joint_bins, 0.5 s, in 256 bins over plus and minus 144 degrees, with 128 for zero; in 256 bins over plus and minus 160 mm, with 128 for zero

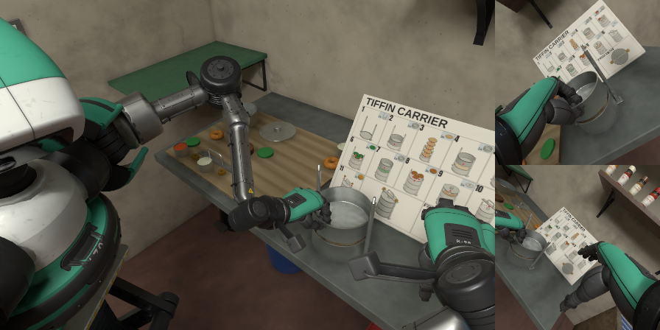R joints 84 7 -37 48 88 -75 -50, 651 38 278, 8 38 -92, 20 90 39, 96, tips 15 -12 123, 21 106 124, 4 106 125, -13 107 122, -28 104 102. L joints 111 45 -123 124 35 -103 130, 503 236 113, 31 27 -91, -63 -66 -41, 0, tips 16 -44 124, 23 -54 126, 6 -56 125, -10 -43 56, -22 -41 51. Torso joints 235. Base. Camera 483 -313 706, -19 78 -60, 98 16 -10

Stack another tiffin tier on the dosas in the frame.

128 128 128 128 128 128 128 255 128 128 128 128 128 128 128 128 128 128 128 128 128 128 128 127 128 128 128 127 128 129 0 127 141 137 130 120 133 128 121 133 128 128 128 128 128 128 128 128 128 128
